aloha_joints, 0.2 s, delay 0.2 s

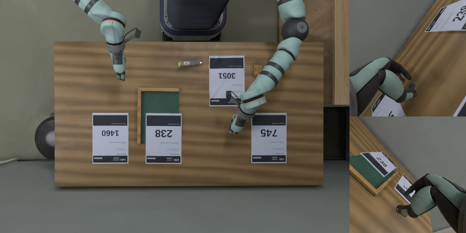R joints 96 102 -77 127 73 -60 82, 552 -320 118, 25 0 -97, 97 0 25, 17, tips 13 18 104, 12 60 105, 6 37 62. L joints 98 37 -62 57 87 -75 50, 746 102 66, 1 0 -100, -97 23 -1, 4, tips 14 -27 96, 15 -53 101, 5 -35 69. Torso joints 140. Base. Camera 707 -149 1313, 1 2 -100, 0 100 2
[1.708, 0.653, -1.074, 0.987, 1.518, -1.310, 0.866, 0.05, 0.014, -0.027, 0.096, 0.015, -0.053, 0.101, 0.005, -0.035, 0.069, 1.680, 1.788, -1.340, 2.215, 1.279, -1.048, 1.432, 0.22, 0.013, 0.018, 0.104, 0.012, 0.060, 0.105, 0.006, 0.037, 0.062, 0.140, 0.000, 0.000, 0.000]

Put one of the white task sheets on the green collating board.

[1.708, 0.652, -1.074, 0.986, 1.518, -1.310, 0.866, 1.00, 0.014, 0.008, 0.104, 0.017, -0.090, 0.104, 0.004, -0.083, 0.106, 1.680, 1.788, -1.340, 2.215, 1.279, -1.048, 1.432, 0.22, 0.013, 0.019, 0.104, 0.012, 0.060, 0.105, 0.006, 0.037, 0.062, 0.140, 0.000, 0.000, 0.000]
